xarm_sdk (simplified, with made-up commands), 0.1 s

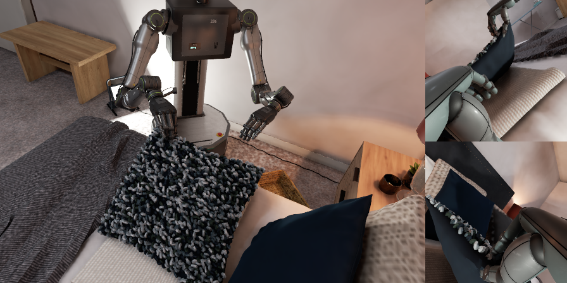R 790 -322 842, 60 9 -80, 79 12 60, 15, tips 23 27 149, 23 51 146, 3 68 154, -14 67 143, -32 104 131. L 718 59 721, 20 -38 -90, -41 81 -43, 100, tips 18 3 148, 25 -115 150, 5 -114 149, -15 -116 145, -33 -116 126. Camera 1625 -523 1572, -69 30 -66, 32 94 10
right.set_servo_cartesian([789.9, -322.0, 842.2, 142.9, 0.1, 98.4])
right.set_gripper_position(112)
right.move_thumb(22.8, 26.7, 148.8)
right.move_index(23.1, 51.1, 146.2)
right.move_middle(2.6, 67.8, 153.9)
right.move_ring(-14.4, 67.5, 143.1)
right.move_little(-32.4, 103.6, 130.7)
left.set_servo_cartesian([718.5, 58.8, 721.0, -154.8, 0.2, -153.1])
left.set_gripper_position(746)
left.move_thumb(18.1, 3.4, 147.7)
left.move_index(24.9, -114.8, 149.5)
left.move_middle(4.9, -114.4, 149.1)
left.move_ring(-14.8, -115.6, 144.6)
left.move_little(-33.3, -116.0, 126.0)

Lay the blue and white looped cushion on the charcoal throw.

right.set_servo_cartesian([767.4, -370.1, 854.3, 145.1, 0.2, 101.9])
right.set_gripper_position(4)
right.move_thumb(21.7, 63.8, 136.5)
right.move_index(23.2, 40.9, 141.2)
right.move_middle(5.5, 47.8, 144.3)
right.move_ring(-14.4, 67.1, 142.9)
right.move_little(-33.0, 106.3, 129.7)
left.set_servo_cartesian([718.3, 59.0, 721.2, -154.8, 0.2, -153.1])
left.set_gripper_position(745)
left.move_thumb(18.2, 3.4, 147.6)
left.move_index(24.9, -114.2, 148.7)
left.move_middle(4.9, -114.2, 149.0)
left.move_ring(-14.9, -115.7, 144.6)
left.move_little(-33.3, -116.2, 126.4)
